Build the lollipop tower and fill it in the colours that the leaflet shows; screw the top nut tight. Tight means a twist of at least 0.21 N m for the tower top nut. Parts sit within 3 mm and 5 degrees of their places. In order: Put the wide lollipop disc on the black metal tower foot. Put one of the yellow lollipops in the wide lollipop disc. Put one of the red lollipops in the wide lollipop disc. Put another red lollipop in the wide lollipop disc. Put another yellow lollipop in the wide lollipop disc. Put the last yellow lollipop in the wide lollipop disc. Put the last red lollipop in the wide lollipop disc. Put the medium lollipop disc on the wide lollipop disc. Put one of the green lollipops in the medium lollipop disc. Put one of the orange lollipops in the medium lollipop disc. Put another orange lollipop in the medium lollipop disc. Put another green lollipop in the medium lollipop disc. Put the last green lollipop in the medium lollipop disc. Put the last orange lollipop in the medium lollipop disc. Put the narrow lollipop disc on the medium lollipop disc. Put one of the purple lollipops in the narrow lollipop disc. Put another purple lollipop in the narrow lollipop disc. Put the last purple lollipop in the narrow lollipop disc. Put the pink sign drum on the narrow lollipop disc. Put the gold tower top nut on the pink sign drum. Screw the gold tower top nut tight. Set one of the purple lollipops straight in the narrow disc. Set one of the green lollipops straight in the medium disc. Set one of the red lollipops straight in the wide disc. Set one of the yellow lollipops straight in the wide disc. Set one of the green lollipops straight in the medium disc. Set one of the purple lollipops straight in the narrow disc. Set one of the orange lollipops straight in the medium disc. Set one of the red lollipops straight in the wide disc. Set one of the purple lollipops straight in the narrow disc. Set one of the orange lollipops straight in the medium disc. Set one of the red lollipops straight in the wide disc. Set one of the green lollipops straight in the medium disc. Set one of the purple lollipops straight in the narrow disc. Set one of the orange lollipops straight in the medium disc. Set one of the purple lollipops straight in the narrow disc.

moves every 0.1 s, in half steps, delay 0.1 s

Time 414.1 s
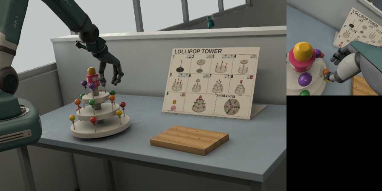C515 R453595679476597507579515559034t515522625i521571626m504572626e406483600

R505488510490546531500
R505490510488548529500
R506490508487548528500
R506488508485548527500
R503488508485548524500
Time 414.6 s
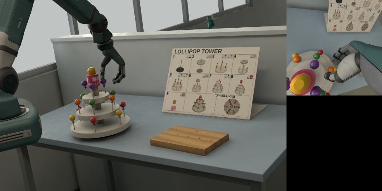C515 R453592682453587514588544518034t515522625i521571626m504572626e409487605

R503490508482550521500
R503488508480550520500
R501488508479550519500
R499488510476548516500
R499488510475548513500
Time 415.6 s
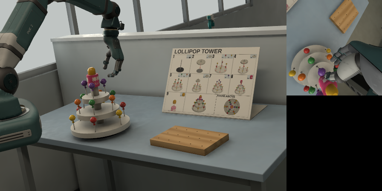C515 R453585687449581529545554429034t515522625i521571626m504572626e417500619

R489514506
R484528510497498500500
R478538510500496500500
R477540512500494500500
R478534510500494500500
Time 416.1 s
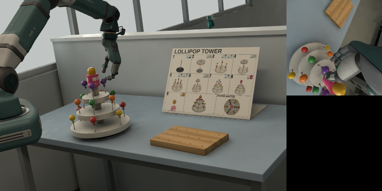C515 R450590689450582526541549423034t515522625i521571626m504572626e417504623

R484526507
R492516503501498498500
hold
hold
hold
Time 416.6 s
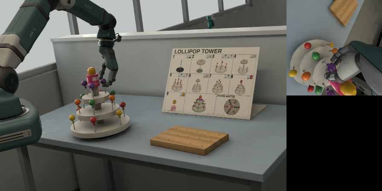C515 R446596691449582525543550425034t515522625i521571626m504572626e416505625

Rt500507500i500495500m500495500
hold
Ri500494500m500494500
Rt500504499i500498499m500499499
Rt500503499i500498499m500499499
R502498501t500501500i500499500m500498500
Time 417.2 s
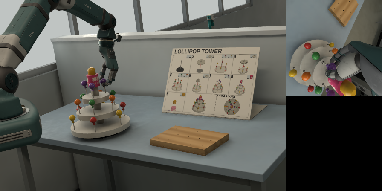C515 R447596691449582525543550425022t515529625i521565625m504566625e416505625

R502496504t500502499m500499500
R503498508
R504498511i500498500
R503500508t500502500
R502500504m500499500
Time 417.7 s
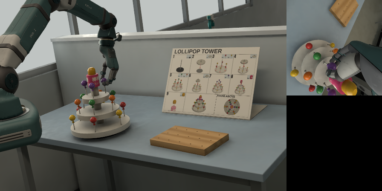C515 R447595693449582525543550425020t515530624i521565626m504565625e417506626

R502502501
R500504500
hold
hold
hold
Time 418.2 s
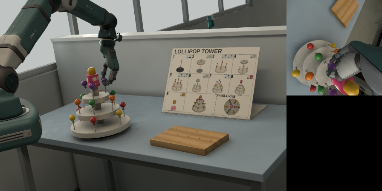C515 R447596693449582525543550425019t515530624i521565626m504564625e417507627

Rt500501500i500499500
Rt500501500i500499500
Rt500498500i500502500m500502500
Rt500496500i500505500m500505500
Rt500493500i500507500m500507500
Rm500505500
Ri500502500
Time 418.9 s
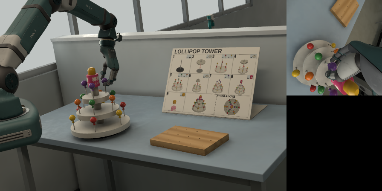C515 R447596693449582525543550425030t515525625i521570626m504570625e417507627

hold
hold
hold
R504498493
R506498487500502500500
hold
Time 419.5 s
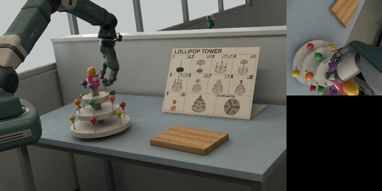C515 R448596693449582525543550425033t515523624i521571626m504571625e417507627

hold
hold
Rt500506500i500494500m500496501
hold
R499498502t500506500i500494500m500495500
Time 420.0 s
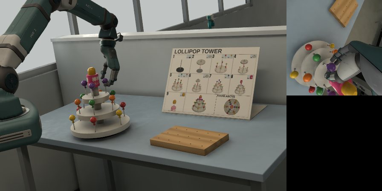C515 R448596692450582526543550424032t515523625i521570626m504571625e417506626

R497496503500498500500t500502499i500497499m500499499
R495496503t500503499i500497499m500499499
R493498505500498500500
R495500503m500499500
R496502502
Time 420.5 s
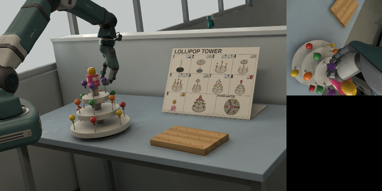C515 R447595693449582525543550425022t515529624i522564625m504567625e417506626

hold
R500502500
hold
hold
hold
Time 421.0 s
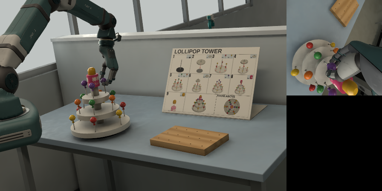C515 R447596693449582525544550425021t515529624i522564625m504566625e416506627

hold
Rt500501500i500499500
Rt500499500i500501500
hold
hold
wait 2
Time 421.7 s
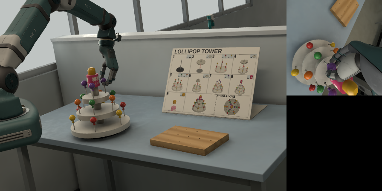C515 R447596693449582525544550425022t515528624i522565625m504566625e416506627

hold
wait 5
Rt500496500i500504500m500504500
hold
Rt500496500i500505500m500504500
hold
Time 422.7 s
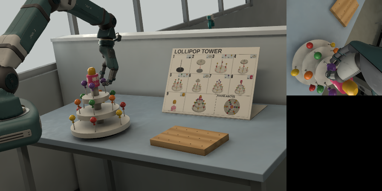C515 R447596693449582525544550425028t515526624i522568625m504568625e416506627

Rt500498500
Rm500501500
hold
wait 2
R492502493
R486502485500498500500
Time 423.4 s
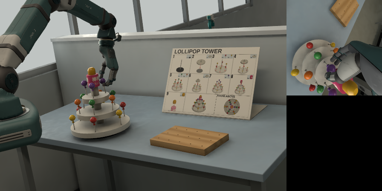C515 R446596693449582525544550425033t514523624i522571625m504571625e416506627

R486500485
R489500488
R495500493
R503500497
R507500498
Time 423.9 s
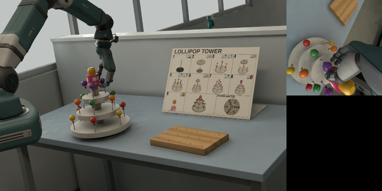C515 R444596690449582525544550425033t514523624i522571625m504571625e415503625

R508500497500502500500
R505500497
R505500497500502500500
hold
hold
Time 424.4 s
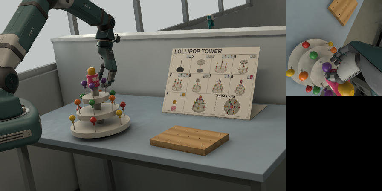C515 R446596689449582525543550425033t514523624i522571625m504571625e416504624

hold
hold
hold
R503500500
hold
R503500500
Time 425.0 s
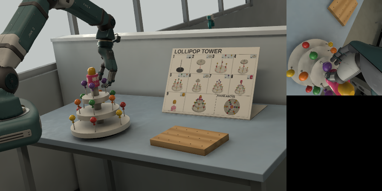C515 R446596689449582525543550425033t514523624i522571625m504571625e416504624

hold
hold
hold
hold
hold
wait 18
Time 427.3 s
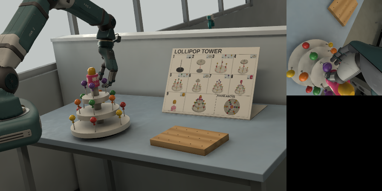C515 R446596689449582525543550425033t514523624i522571625m504571625e416504624

hold
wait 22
R503500500
hold
hold
hold
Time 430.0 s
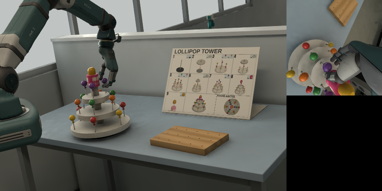C515 R446596689449582525543550425033t514523624i522571625m504571625e416504624

R497498500
R494496500
hold
hold
R500500500
